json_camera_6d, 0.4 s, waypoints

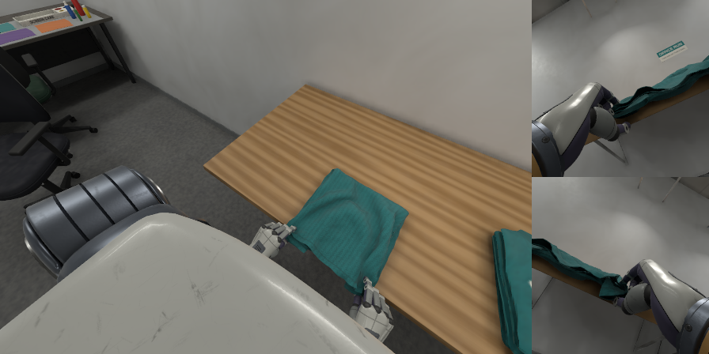R 261 293 541, 33 -44 84, 27 -81 -53, 6, tips 15 34 124, 15 66 126, 7 44 70, -10 41 63, -21 39 57. L 78 179 626, 74 -17 65, -27 81 53, 15, tips 15 -26 124, 15 -70 126, 6 -43 74, -10 -40 66, -21 -39 60. Base. Head 39 54. Camera 610, 0 -58 -81
{"right": {"position": [0.261, 0.293, 0.541], "rotation": [-0.906, -0.397, 0.146, 0.269, -0.807, -0.526], "gripper": 0.006, "thumb": [0.015, 0.034, 0.124], "index": [0.015, 0.066, 0.126], "middle": [0.007, 0.044, 0.070], "ring": [-0.010, 0.041, 0.063], "little": [-0.021, 0.039, 0.057]}, "left": {"position": [0.078, 0.179, 0.626], "rotation": [0.617, 0.566, -0.548, -0.272, 0.806, 0.525], "gripper": 0.015, "thumb": [0.015, -0.026, 0.124], "index": [0.015, -0.070, 0.126], "middle": [0.006, -0.043, 0.074], "ring": [-0.010, -0.040, 0.066], "little": [-0.021, -0.039, 0.060]}, "base": [0.000, 0.000, 0.000], "head": [0.677, 0.947]}

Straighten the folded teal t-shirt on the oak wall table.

{"right": {"position": [0.262, 0.286, 0.533], "rotation": [-0.909, -0.389, 0.151, 0.250, -0.797, -0.550], "gripper": 0.025, "thumb": [0.015, 0.019, 0.125], "index": [0.015, 0.075, 0.126], "middle": [0.007, 0.044, 0.073], "ring": [-0.010, 0.041, 0.065], "little": [-0.021, 0.039, 0.059]}, "left": {"position": [0.079, 0.171, 0.617], "rotation": [0.614, 0.575, -0.541, -0.253, 0.793, 0.554], "gripper": 0.026, "thumb": [0.015, -0.018, 0.124], "index": [0.015, -0.075, 0.126], "middle": [0.006, -0.043, 0.074], "ring": [-0.010, -0.040, 0.066], "little": [-0.021, -0.039, 0.059]}, "base": [0.000, 0.000, 0.000], "head": [0.677, 0.947]}
